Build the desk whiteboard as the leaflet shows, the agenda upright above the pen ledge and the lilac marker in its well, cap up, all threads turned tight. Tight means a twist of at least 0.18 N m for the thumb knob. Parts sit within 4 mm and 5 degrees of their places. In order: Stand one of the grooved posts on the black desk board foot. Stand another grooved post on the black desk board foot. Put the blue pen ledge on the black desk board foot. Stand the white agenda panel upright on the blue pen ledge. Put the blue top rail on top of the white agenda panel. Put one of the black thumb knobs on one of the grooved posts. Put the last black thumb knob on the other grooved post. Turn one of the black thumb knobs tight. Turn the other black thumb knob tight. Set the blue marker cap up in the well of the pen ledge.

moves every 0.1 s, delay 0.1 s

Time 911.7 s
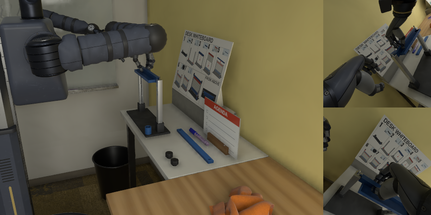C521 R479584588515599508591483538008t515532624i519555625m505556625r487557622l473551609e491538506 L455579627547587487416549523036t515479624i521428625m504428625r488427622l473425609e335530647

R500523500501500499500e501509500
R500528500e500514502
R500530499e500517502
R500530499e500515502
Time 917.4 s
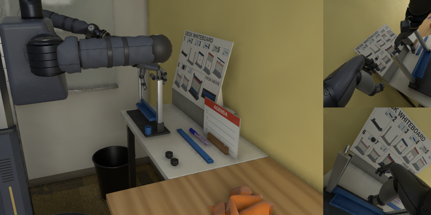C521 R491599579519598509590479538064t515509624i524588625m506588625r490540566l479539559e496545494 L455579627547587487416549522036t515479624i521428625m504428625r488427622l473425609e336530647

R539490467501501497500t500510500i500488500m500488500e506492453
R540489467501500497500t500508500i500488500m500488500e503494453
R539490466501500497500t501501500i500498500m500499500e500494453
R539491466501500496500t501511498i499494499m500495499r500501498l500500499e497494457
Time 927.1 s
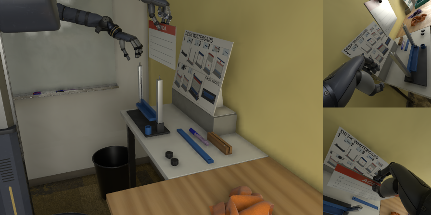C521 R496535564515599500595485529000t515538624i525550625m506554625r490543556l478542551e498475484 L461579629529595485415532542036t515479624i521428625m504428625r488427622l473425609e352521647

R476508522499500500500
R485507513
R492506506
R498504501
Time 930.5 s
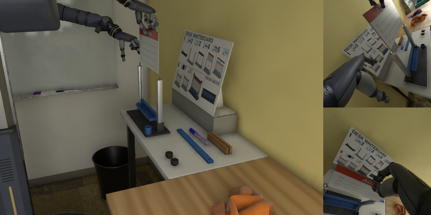C521 R484542574515599498597486522000t515538624i524550625m506554625r490543556l478542551e493481502 L461579629529595486415532542096t515509624i524397625m506395625r490460566l478461559e352521647

R499508502 Lt500488500i500506498m500513500
R499508501e498500504 Li500508499m500512500
R499507500500500499500e499501503 Lt500494500i500501500m500502500
R500505500e500503501 Lt501486499i500506501m500504500r500500498l501500498
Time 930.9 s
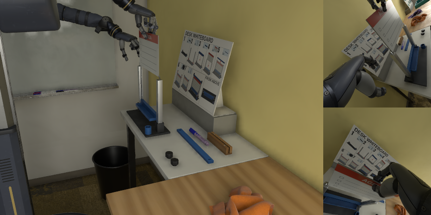C521 R484546575515599496596486523000t515538624i524550625m506554625r490543556l478542551e493482504 L461579629529595485415532541064t515491624i523410625m506413625r490460566l478461559e352521647

R499504501500500500500e500503501 Lt500499500i500502500m500501500r499500500l501500500
R499504500501500501500e500503500 Lt501492499i500508500m500507499r500500499l500500499
R500504499 Lt500507500i500503499m500501500r500500501l500500501
R501506497502500501500 Li500501500
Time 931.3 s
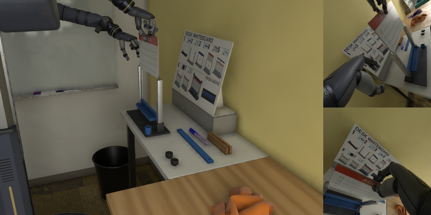C521 R484548575516599496596486523000t515538624i524550625m506554625r490543556l478542551e492483505 L461579629529595486415532542053t515484624i523416625m506417625r490460565l479461559e352521647

R501505496
R501504496502500500500
R501503497
hold
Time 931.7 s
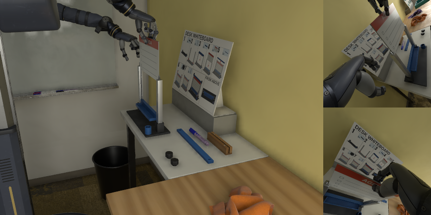C521 R484551574515599499596485523000t515538624i524550625m506554625r490543556l478542551e494485502 L461579629529595486415532542058t515489624i523417625m506417625r490460566l479461559e352521647

R500500500500500501500
hold
hold
R500504499 Lt500495500i500504500m500504500
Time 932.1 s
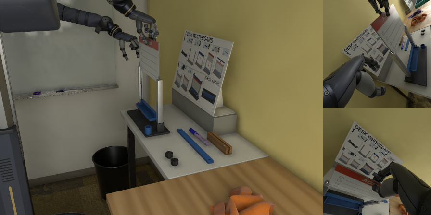C521 R484551574514599499596486523000t515538624i524550625m506554625r490543556l478542551e494485502 L461579629529595486415532541058t515489624i523417625m506417625r490460566l479461559e352521647

R500510499 Lt500489500i500511500m500511500
R500517500 Lt500492500i500503500m500503500r500500499
R500523501 Lt500499500i500502500m500502500r500499500
R499528500e497513506 Lt500497500i500504500m500504500r500499500
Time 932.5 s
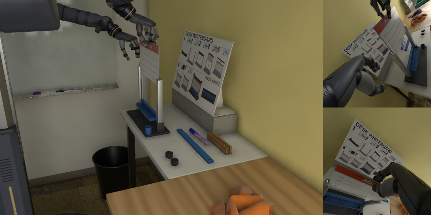C521 R485557574514599499596486523000t515538624i524550625m506554625r490543556l478542551e493490503 L461579629529595486415532542043t515481624i523423626m506423625r490460566l479461559e352521647

R499530500 Lt500491499i500507499m500506499r500500499l500500499
R500531500 Lt500498500i500503500m500502500r500501500l500501500
R500531499 Lt500495499i500504499m500503499
R500531499 Lt500503501i500499501m500500501r500500501l500500501
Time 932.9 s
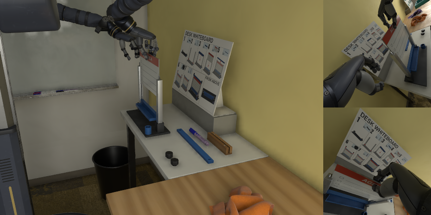C521 R484569574514599499596486523000t515538624i524550625m506554625r490543556l478542551e492495504 L461579629529595486415532541033t515476624i523428625m506428625r490460565l478461559e352521647

R500530500e494518506
R499528500
R499523500e495519501
R500515500t505517493i496490495e496518498
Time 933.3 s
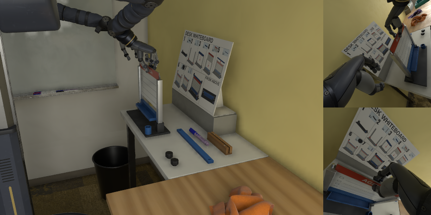C521 R484583574514599499596486523000t515538624i524550625m506554625r490543556l478542551e490504506 L461579629529595486415532542036t515479625i524427626m506428626r490460566l478461560e352521647

R500508499e497514498
Re499507498
R500500499500500500500
hold
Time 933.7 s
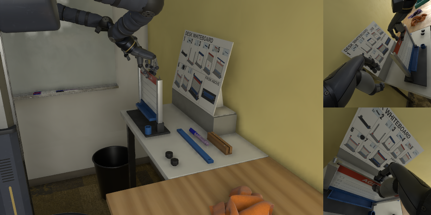C521 R484587574514599499596486523000t515538624i522551625m506554625r490543556l478542551e489510505 L461579629529595486415532541037t515479625i524427626m506428626r490460566l478461560e352521647

Ri499490496
R500500500t504513495i499493497m500496498
Rt501504499i499498499m500499499
Rt500499500i499501500m500501500
Rt500498500i500502500m500502500
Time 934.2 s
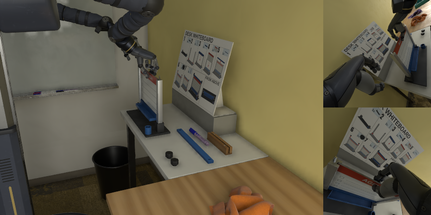C521 R485588574514599499596486523001t515537624i523552625m506554625r490543556l478542551e489510505 L461579629529595486415532542037t515479625i524427626m506428626r490460566l478461560e352521647

Rt500497500i500503500m500503500
Rt500496500i499504500m500504500
Rt500489500i499512500m500512500r500500503l500499504
Rt501488500i500513500m500514500r500499504l500499503
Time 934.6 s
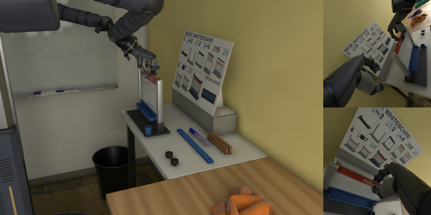C521 R484587574514599499596486523013t514531624i522558625m506561625r490542557l478541552e489510505 L461579629529595486415532542037t515479625i524427626m506428626r490460566l478461560e352521647

Ri501513500r500498507l501498505
Ri502508500l500500503
Rt500499500r500501503l500500503
Rr500500502l500500502
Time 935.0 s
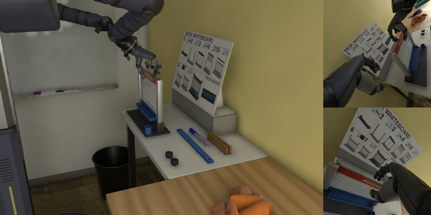C521 R485587574514599499596486523034t515522624i523570625m506571625r490541563l478540556e489510505 L461579629529595486415532542037t515479625i524427626m506428626r490460566l478461560e352521647

Rr500500502
Rl500500501
R500498500r500499501l500500501
R500491500
R500483498
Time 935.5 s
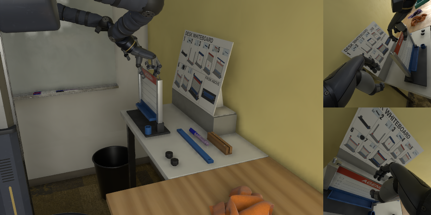C521 R484587574514599499596486523034t515522624i524571625m506572625r490540566l478540558e489509505 L461579629529595486415532542037t515479625i524427626m506428626r490460566l478461560e352521647

R502475492l501500501
R504470485
R507472471500500499500l501499501e514477475
R510477460
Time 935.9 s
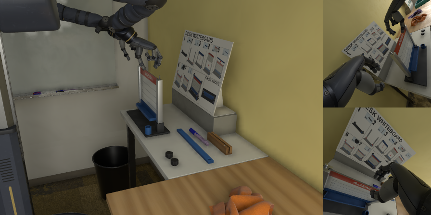C521 R486575569515599499596486523034t515522624i524571625m506572625r490540566l479540559e492504500 L461579629529595485415533541037t515479625i524427626m506428626r490460566l478461560e352521647

R512480455
R513484454500499499500e511483453
R517495456501498498500e507487453
R520508458501498498500e503495453
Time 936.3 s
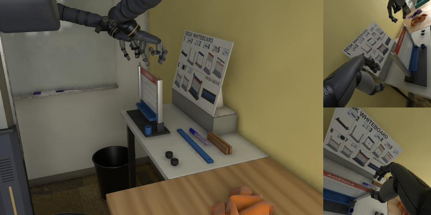C521 R491568550517599501596484524034t515522624i524571625m506572625r490540566l479539560e498495482 L461579629529595486415532542037t515479625i524427626m506428626r490460566l478461560e352521647

R522521464501498498500e500502459
R524530470501498498500
R524537476501498497500
R523540480502498497500e493525474
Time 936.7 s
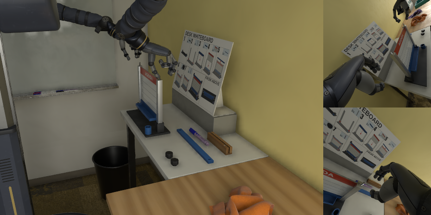C521 R503580534520598503594480527034t515522624i524571625m506572625r490540566l479539560e498498462 L461579629529595486415532542037t515479625i524427626m506428626r490460566l478461560e352521647

R522541483502498497500e491529479
R522542484502497497500e490528482
R522543485502497497500e489529485
R522543485502498497500e490526491
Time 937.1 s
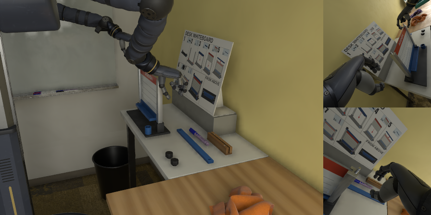C521 R512596528524597506592476530034t515522624i524571625m506572625r490540566l479539560e495507455 L461579629529595486415532542037t515479625i524427626m506428626r490460566l478461560e352521647

R522542485502498497500e491523497
R522542486502498497500e492522501
R522543486502498497500e491523504
R521541487502498497500e488526503
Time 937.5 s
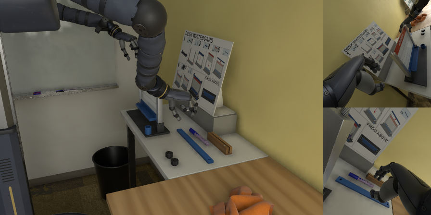C521 R523618520528596509590471532034t515522624i524571625m506572625r490540566l479539560e490520453 L461579629529595486415532542037t515479625i524427626m506428626r490460566l478461560e352521647

R517533490502498497500e487526500
R512523492e490519500
R506511496
R502503500
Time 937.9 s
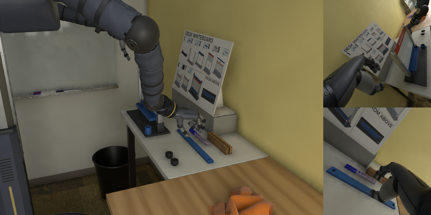C521 R529628517530595511589468534034t515522624i524571625m506572625r490540566l479539560e486528453 L461579629529595486415532542037t515479625i524427626m506428626r490460566l478461560e352521647

hold
hold
hold
hold
R501506500497499507500
